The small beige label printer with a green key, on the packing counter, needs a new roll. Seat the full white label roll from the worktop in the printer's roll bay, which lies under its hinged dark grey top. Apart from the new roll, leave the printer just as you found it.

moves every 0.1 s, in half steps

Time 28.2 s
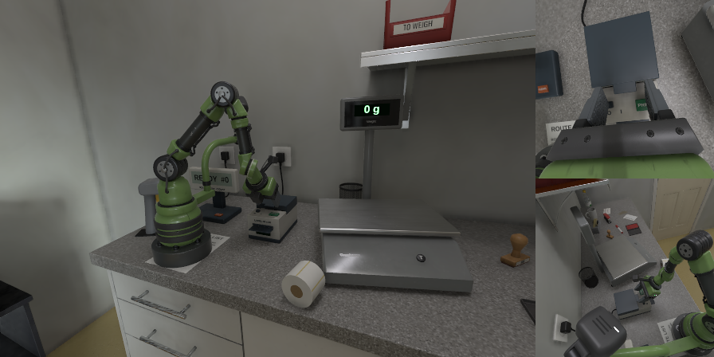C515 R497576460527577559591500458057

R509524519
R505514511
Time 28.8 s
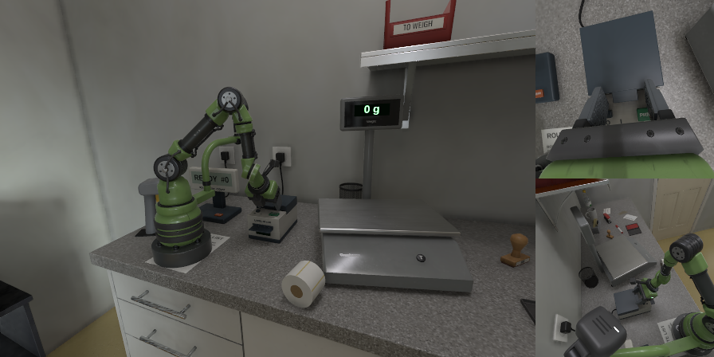C515 R498579462527577559591500458057

hold
hold
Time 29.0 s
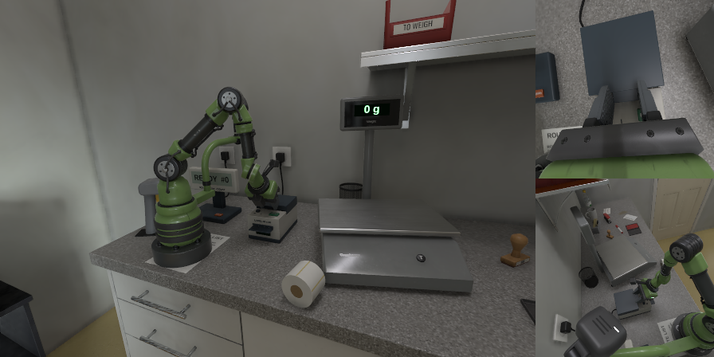C515 R498579462527577559591500458038

hold
R501496502
R502488503497500500495
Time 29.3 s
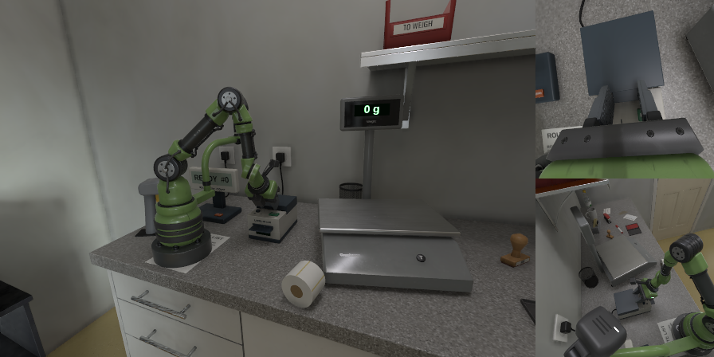C515 R498579462527577558591500458038

R506474508
R508456514496500501500
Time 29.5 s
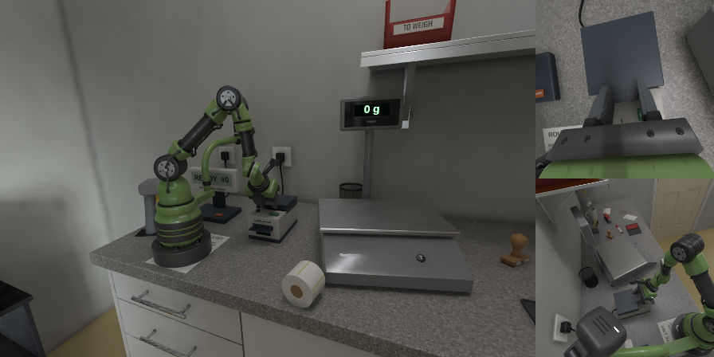C515 R498578462526578557591500458038

R514440527496500501500
R519426540494500502500
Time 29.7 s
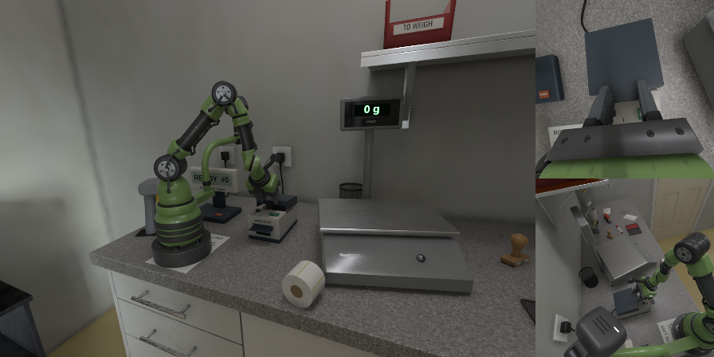C515 R499573464525579555591500458038

R527420557494500502500
R533424570494500502500
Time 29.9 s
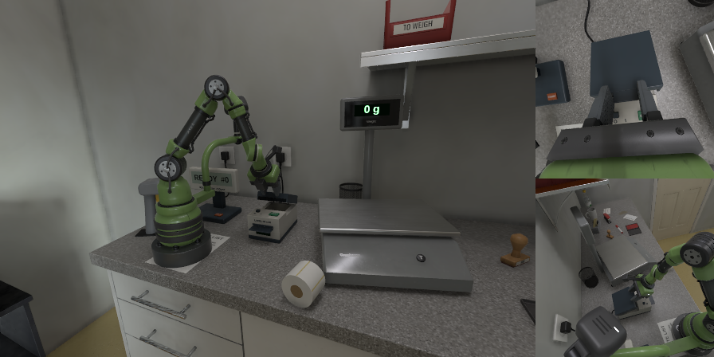C515 R501567467525581553591500458038

R538434579495500504500
R542446588495500504500
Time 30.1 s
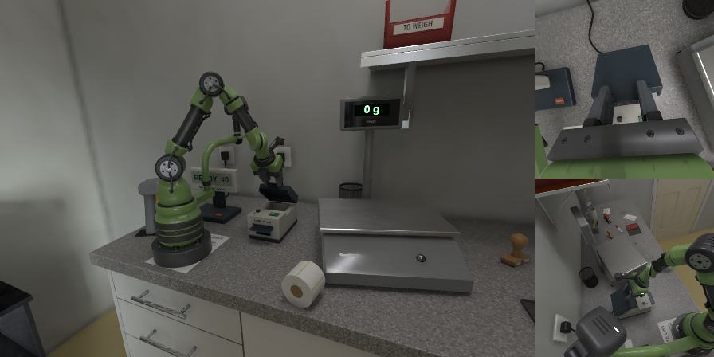C515 R503561473524583551591500458038

R544462594494500505500
R545478599494500505500
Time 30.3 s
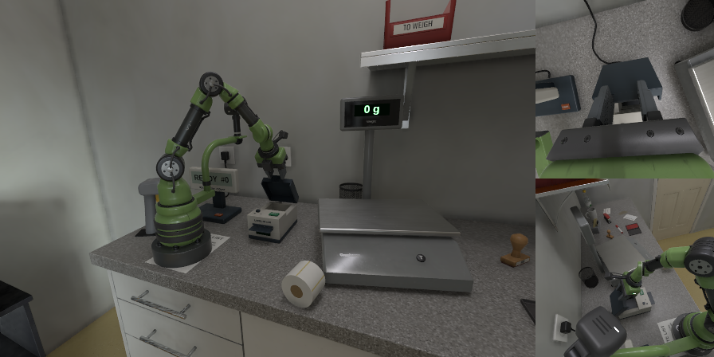C515 R507557481523584548591500458038

R546494600494500505500
R545510599492500503500
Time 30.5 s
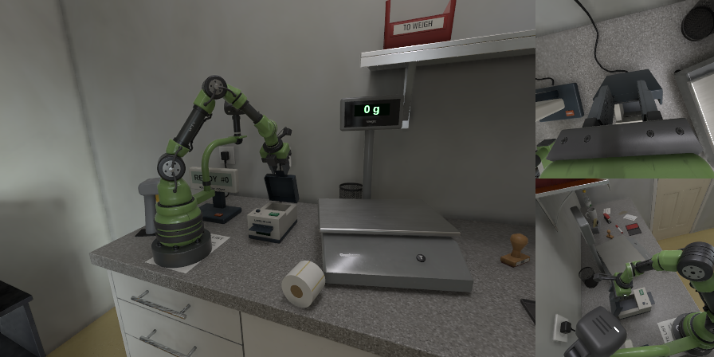C515 R510555488522586546591500457038

R540520589494500505500
R533526572495500504500
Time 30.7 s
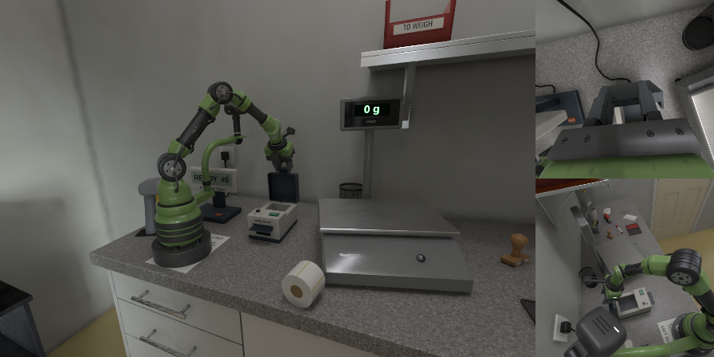C515 R514556496521588544591500458038

R521524549497500502500
hold
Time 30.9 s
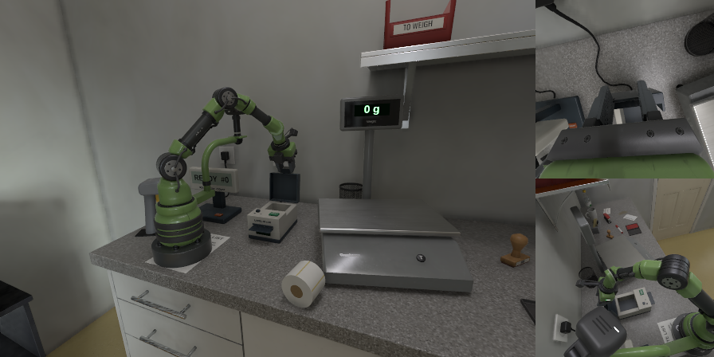C515 R516558501520589542590500457038

R504510512
hold
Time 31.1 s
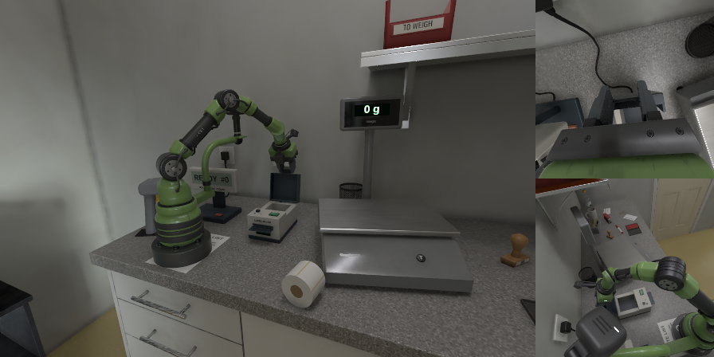C515 R517558502520589542591499457038

hold
hold
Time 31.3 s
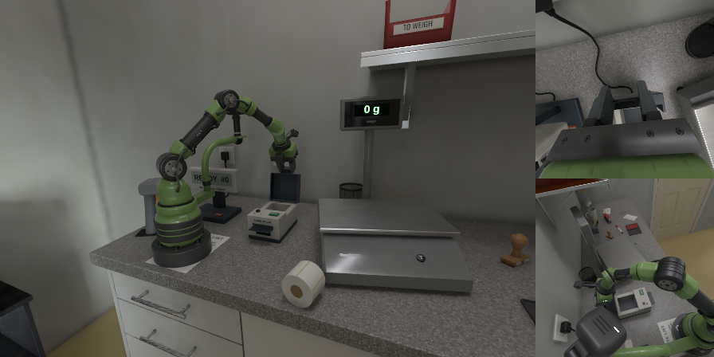C515 R517558502520589542591499457038

R500504503503500500540
R498502501
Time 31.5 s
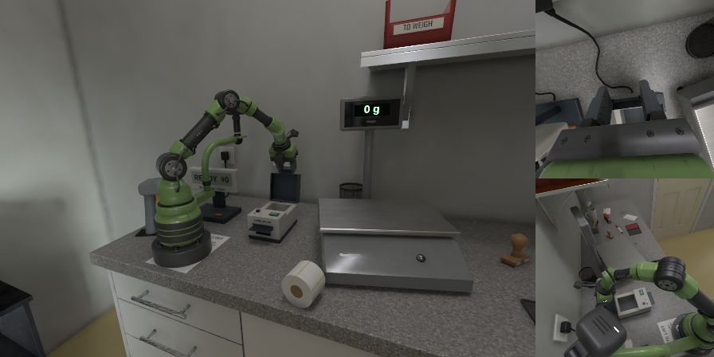C515 R517559502520589542590500457055

R495488494
R492472479503504500500
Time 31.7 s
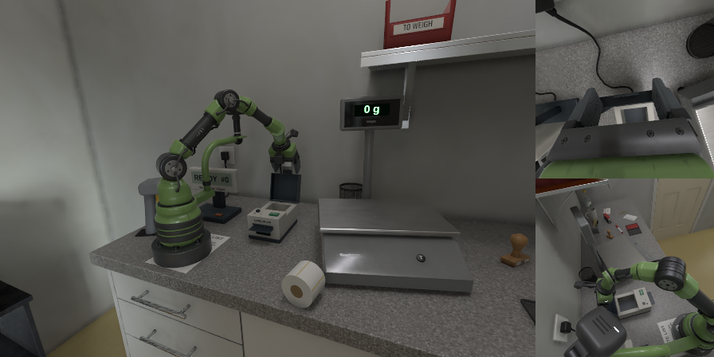C515 R516558502520588542590500457078

R488452457506516501500
R486442433508530501500
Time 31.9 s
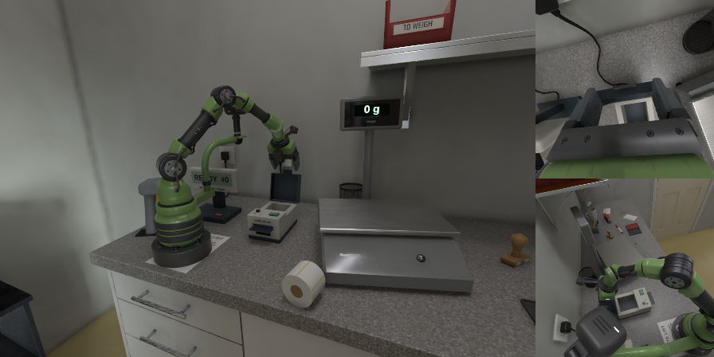C515 R515554498522588543588501453078

R491450400508544504500
R497466371506556505500
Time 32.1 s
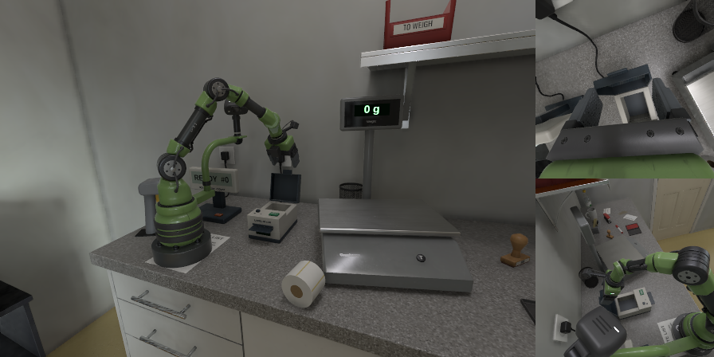C515 R515549490526587542582503442078

R504490349502562506500
R505506340499562506500
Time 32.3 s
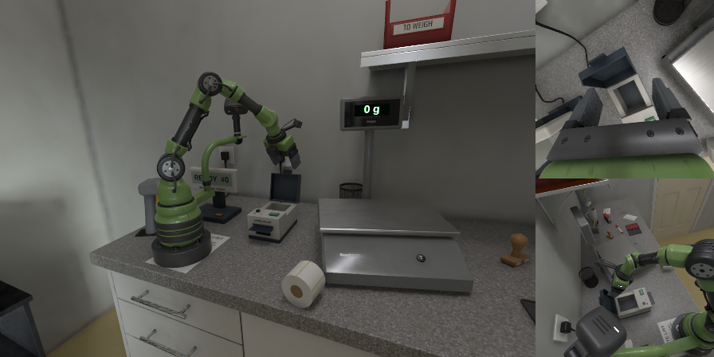C515 R515548477532587538570505429078

R507520336496562505500
R507528336495562504500
